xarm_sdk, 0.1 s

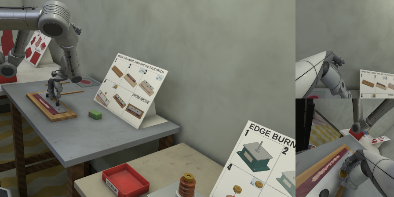R 503 -88 42, -1 -1 -100, -33 94 -1, 20, tips 16 33 134, 26 69 135, 7 68 135, -11 45 61. L 639 111 347, 40 -73 -56, -91 -31 -26, 104, tips 9 10 133, 25 -112 135, 7 -113 135, -11 -113 131. Camera 199 -1450 558, 51 79 -34, 86 -51 9
right.set_servo_cartesian([503.3, -87.8, 42.5, -179.5, -0.6, -160.8])
right.set_gripper_position(160)
right.move_thumb(15.6, 32.7, 134.3)
right.move_index(26.1, 68.5, 135.5)
right.move_middle(7.3, 68.3, 134.9)
right.move_ring(-10.6, 45.2, 61.1)
left.set_servo_cartesian([638.6, 110.9, 346.7, -154.8, -52.2, -91.7])
left.set_gripper_position(850)
left.move_thumb(8.8, 9.9, 133.1)
left.move_index(24.9, -112.5, 134.8)
left.move_middle(6.5, -112.5, 135.3)
left.move_ring(-11.3, -113.2, 131.3)

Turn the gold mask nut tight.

right.set_servo_cartesian([503.0, -87.1, 42.7, -179.9, 0.0, -187.8])
right.set_gripper_position(40)
right.move_thumb(16.6, 48.1, 129.3)
right.move_index(24.0, 60.2, 132.8)
right.move_middle(6.9, 61.3, 132.2)
right.move_ring(-11.6, 46.1, 60.2)
left.set_servo_cartesian([638.8, 111.4, 346.5, -154.7, -52.2, -91.7])
